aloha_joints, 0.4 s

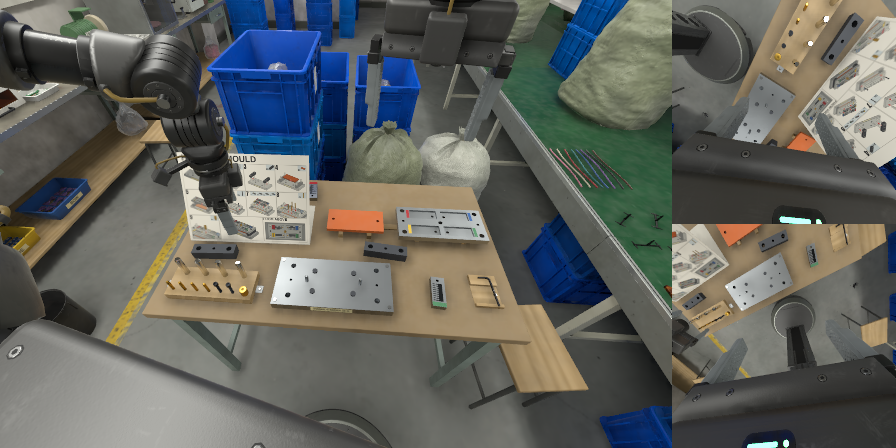R joints 157 -9 -134 88 -27 67 -160, 456 11 589, 0 0 -100, 0 -100 0, 110. L joints 124 49 -129 120 -70 13 98, 450 361 326, 0 0 -100, 84 54 0, 93. Torso joints 864. Base. Camera 124 21 757, 63 19 -75, 29 -96 0
[2.164, 0.863, -2.243, 2.087, -1.216, 0.232, 1.703, 0.85, 2.735, -0.155, -2.347, 1.543, -0.479, 1.162, -2.797, 1.00, 0.864, 0.000, 0.000, 0.000]

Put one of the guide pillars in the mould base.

[1.895, 0.942, -2.206, 2.003, -1.160, 0.022, 1.571, 0.32, 2.736, -0.151, -2.346, 1.549, -0.479, 1.158, -2.796, 1.00, 0.864, 0.000, 0.000, 0.000]
